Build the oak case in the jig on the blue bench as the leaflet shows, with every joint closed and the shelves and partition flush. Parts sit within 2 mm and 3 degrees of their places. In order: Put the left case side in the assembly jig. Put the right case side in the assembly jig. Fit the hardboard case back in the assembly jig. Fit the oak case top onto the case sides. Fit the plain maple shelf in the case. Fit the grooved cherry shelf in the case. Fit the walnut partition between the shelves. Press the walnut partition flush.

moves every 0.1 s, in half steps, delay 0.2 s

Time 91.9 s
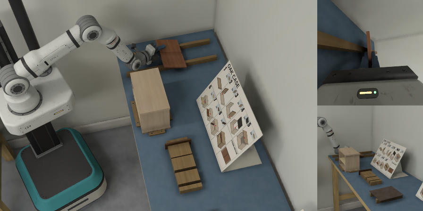C554 R488909643569524568527404507008e407813582

R453412475491496491500
R442406463487494489500
R433408452483492486500
R427416440483490482500
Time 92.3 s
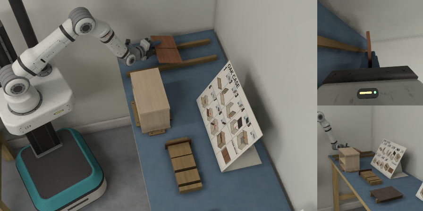C554 R481898640568526568526404511008e402800579

R424426430485488481500
R425438420489488479500
R423450412493486479500
R424464405498486479500
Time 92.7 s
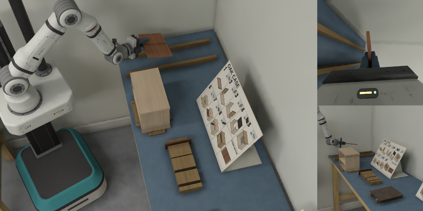C554 R465879627567526570513404524008e392780571

R427476398502486478500
R430486395507488478500
R430492395512488480500
R431498392513490482500
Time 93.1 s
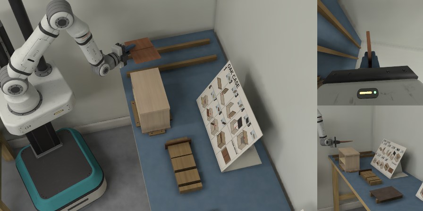C554 R449872608563518575496404526008e389772558

R432504391516490483500
R432510391517492484500
R434516390517496486500
R436524389518500491500
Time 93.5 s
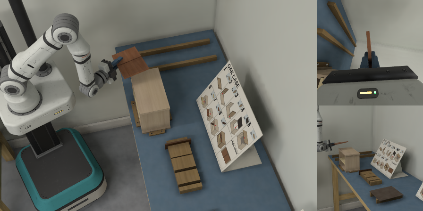C554 R437872589560505580484403519008e396776542

R439534390518506495500
R451550392516512505500
R467562400516516517500
R496568420511518526500
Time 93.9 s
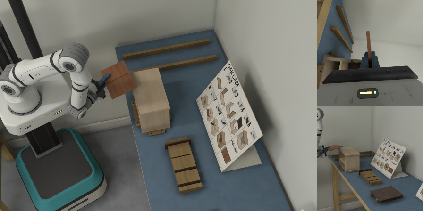C554 R422877565561491579478403506008e404789516

R521564446506516528500
R533548473502512524500
R530528488501508515500
R520514496499504507500
